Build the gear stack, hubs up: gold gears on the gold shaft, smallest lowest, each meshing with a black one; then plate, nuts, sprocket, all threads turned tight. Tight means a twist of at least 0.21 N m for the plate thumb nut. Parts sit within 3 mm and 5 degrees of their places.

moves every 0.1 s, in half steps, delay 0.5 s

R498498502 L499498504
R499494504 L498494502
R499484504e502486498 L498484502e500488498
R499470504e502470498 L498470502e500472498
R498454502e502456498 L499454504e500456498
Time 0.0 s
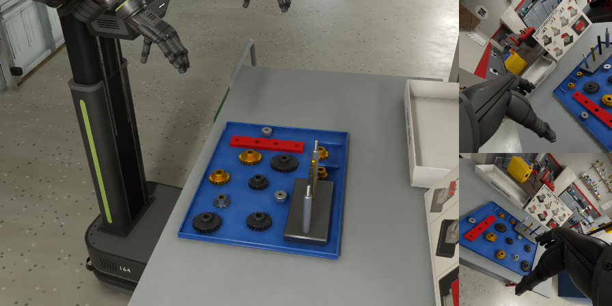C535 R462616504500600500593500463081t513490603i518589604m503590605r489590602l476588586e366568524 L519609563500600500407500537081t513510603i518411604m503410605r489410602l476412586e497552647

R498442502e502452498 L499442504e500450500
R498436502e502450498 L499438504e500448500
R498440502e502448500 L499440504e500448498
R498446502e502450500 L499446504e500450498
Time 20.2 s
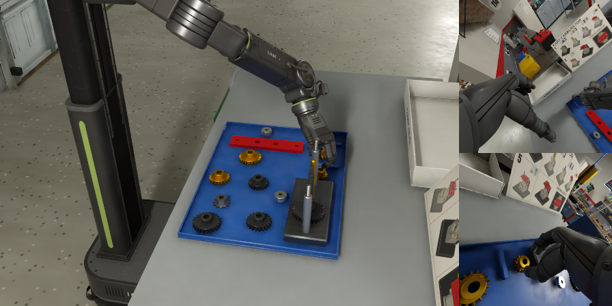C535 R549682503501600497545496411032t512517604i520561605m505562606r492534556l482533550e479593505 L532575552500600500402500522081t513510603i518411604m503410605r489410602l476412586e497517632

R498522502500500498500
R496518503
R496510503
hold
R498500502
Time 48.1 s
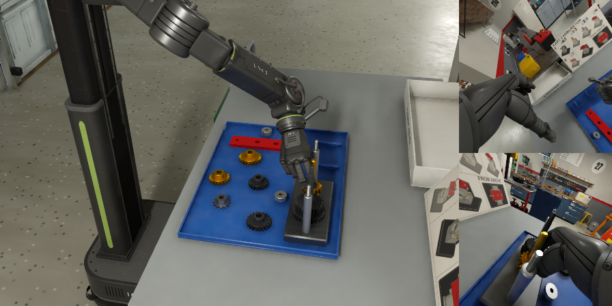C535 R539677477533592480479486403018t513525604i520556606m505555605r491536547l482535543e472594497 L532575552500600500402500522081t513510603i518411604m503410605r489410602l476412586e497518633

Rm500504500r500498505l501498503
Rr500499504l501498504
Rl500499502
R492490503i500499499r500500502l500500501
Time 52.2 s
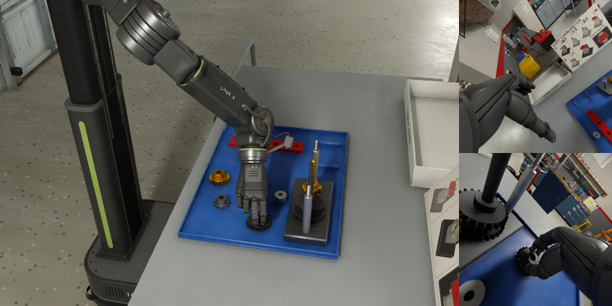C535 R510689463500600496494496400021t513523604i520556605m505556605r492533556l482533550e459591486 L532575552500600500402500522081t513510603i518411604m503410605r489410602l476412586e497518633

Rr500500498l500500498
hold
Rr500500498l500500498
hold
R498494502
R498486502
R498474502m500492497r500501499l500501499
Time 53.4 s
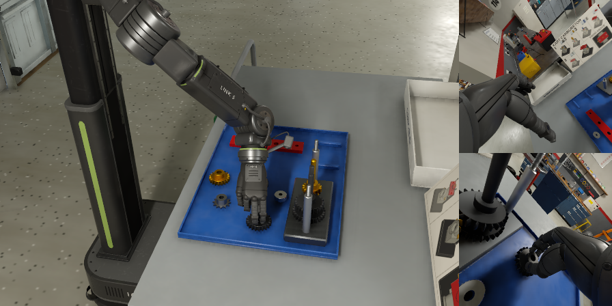C535 R510689463500600496494496400017t513525604i520554605m505555605r492533549l482533544e458591485 L532575552500600500402500522081t513510603i518411604m503410605r489410602l476412586e497518633

R552390510e512454500
R564394510e528460510
R574402509r499501500e542460520
R582418504e556462532
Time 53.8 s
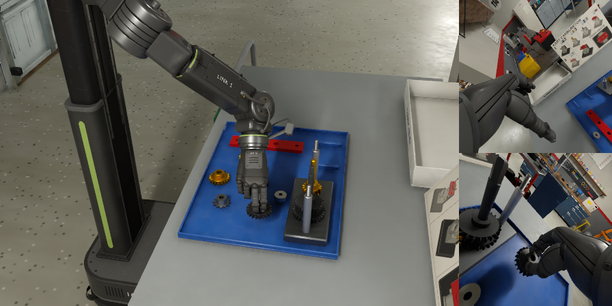C535 R510678463500600496494496400017t513525604i520554605m505555605r492534548l482534543e455585482 L532575552500600500402500522081t513510603i518411604m503410605r489410602l476412586e497518633

R581436500e563476539
R566468498
R544496497
R520508499
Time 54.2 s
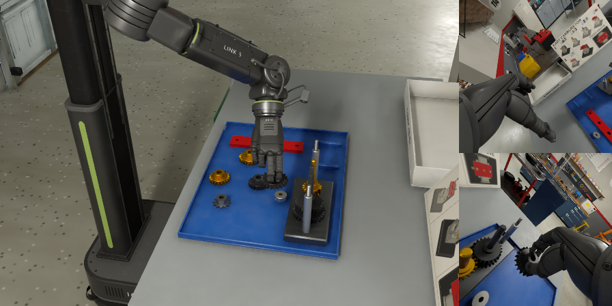C535 R519659465500600496494496400017t513525604i520554605m505555605r492535547l482535542e456577481 L532575552500600500402500522081t513510603i518411604m503410605r489410602l476412586e497518633

hold
hold
hold
hold
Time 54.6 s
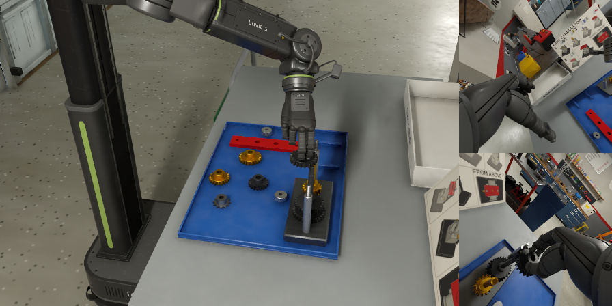C535 R534648464500600497493497400017t513525604i520554605m505555605r491536547l482535542e466572487 L532575552500600500402500522081t513510603i518411604m503410605r489410602l476412586e497518633

R499508504
R499522506
R499534506
R499538504500500498500
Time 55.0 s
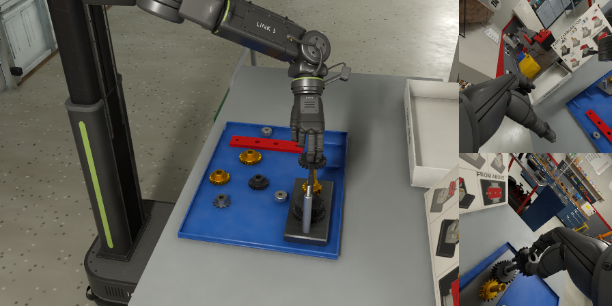C535 R537649464500600497493497400017t513525604i520554605m505555605r491536547l482535542e469574489 L532575552500600500402500522081t513510603i518411604m503410605r489410602l476412586e497518633

R496542503496500490500
R495544505493500483500
R493544505490500473500
R493544505487502468500e487518496
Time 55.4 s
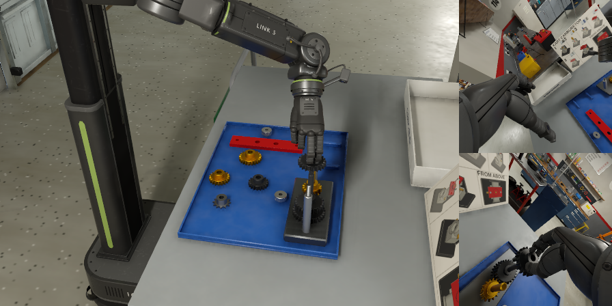C535 R537651464500600497494496400017t513525604i520554605m505555605r491536547l482535542e469575490 L532575552500600500402500522081t513510603i518411604m503410605r489410602l476412586e497518633

R493542505486502464500
R493538505487502466500
R493532505490500473500t500513496i500495499e490538498
R495526505493500483500e488534500
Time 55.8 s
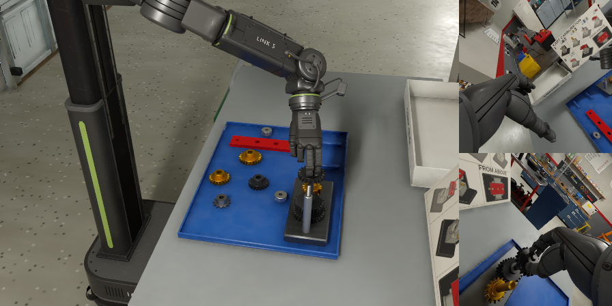C535 R537659464504600495493495400017t513525604i520554605m505555605r491536547l482535542e470579490 L532575552500600500402500522081t513510603i518411604m503410605r489410602l476412586e497518633

R497514505496500490500
R497504505
hold
hold
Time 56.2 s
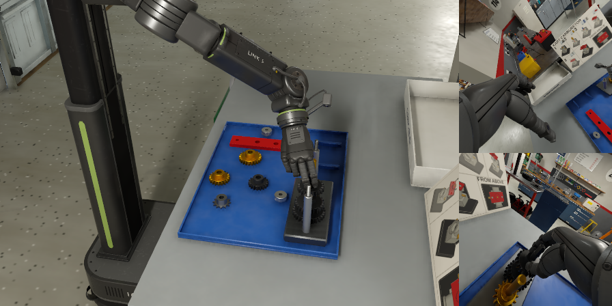C535 R537667464525596486490488401017t512525604i520554605m505555605r491536547l482535542e467583489 L532575552500600500402500522081t513510603i518411604m503410605r489410602l476412586e497518633

Rt501509498i499496499m500493498
Rt500503499i500499499m500497499
Rt500499500i500501500m500501500
Rt500499500i500501500
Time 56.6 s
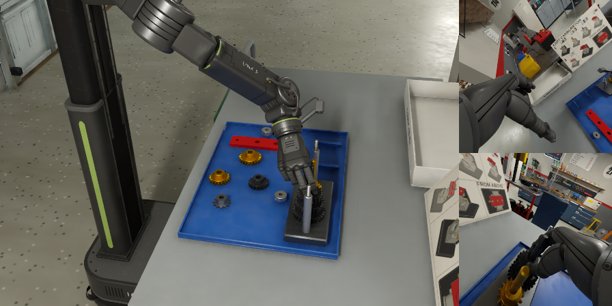C535 R537671464532593484489486402017t512525604i520554605m505555605r491536547l482535542e466587489 L532575552500600500402500522081t513510603i518411604m503410605r489410602l476412586e497518633

R498498502t500498500i500502500m500502500
Rt500497500i500503500
Rt500495500i500505500m500504499r500500501l500499501
Rt500494500r500498503l501498502
Rt501493501i499503500m500503500r500499505l500499503
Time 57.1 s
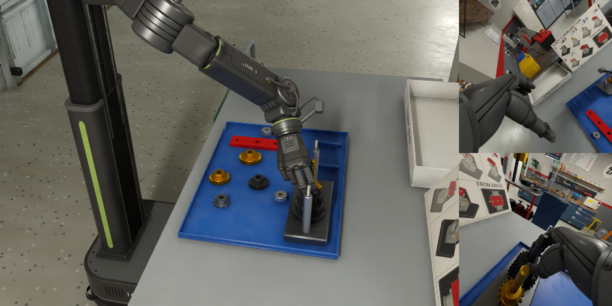C535 R537671464532593484489486402020t512524604i521555605m505557606r491536547l482535542e465587489 L532575552500600500402500522081t513510603i518411604m503410605r489410602l476412586e497518633

Rt501494501r500499503l500499503
R496496503t501497500r500500502l500499505
R486482504t500499500r500500502
R472470504
R443472513500494502500t500501500r500500502
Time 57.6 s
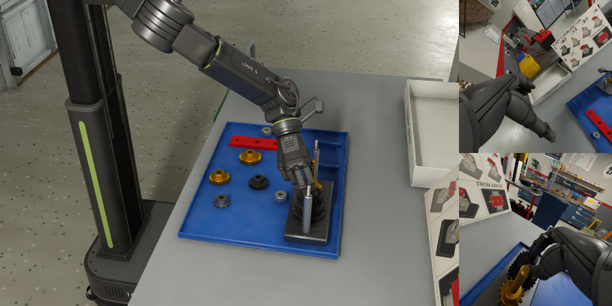C535 R537671464532593484489486402028t512520604i521560605m505561605r491535548l482534543e465588489 L532575552500600500402500522081t513510603i518411604m503410605r489410602l476412586e497518633

R415484523499486506500r500500502l501500501
R404500545500472512500t500501500
R407510563499460516500
R414518574499452520500r500500501
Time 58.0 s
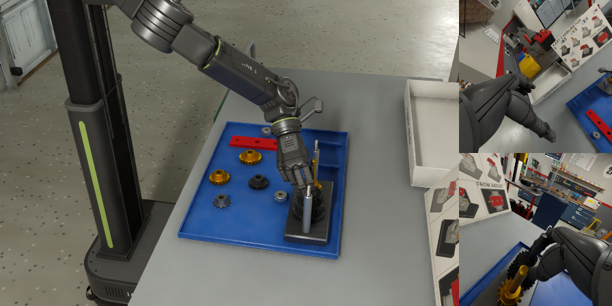C535 R536671465532593484489486402034t513515604i520561605m505562605r491534552l482533548e465587488 L532575552500600500402500522081t513510603i518411604m503410605r489410602l476412586e497518632

R419520579499448522500
R420522581499446522500e445512484
R420522581499446522500
R419522579497446523500
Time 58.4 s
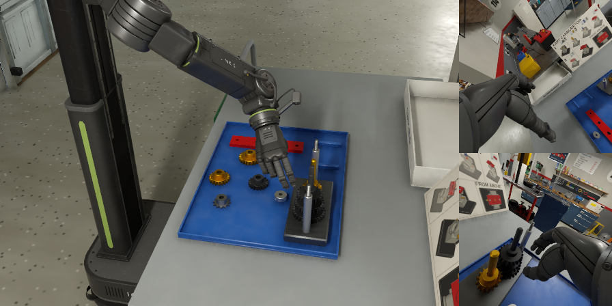C535 R523667468531594486498486401033t513516604i520561605m505562605r491534555l482532550e454583481 L532575552500600500402500522081t513510603i518411604m503410605r489410602l476412586e497518633

R421522579499446522500e456512493
R423524579499448522500e461514494
R432526569499454520500e467518497
R451534550500466514500e484522502
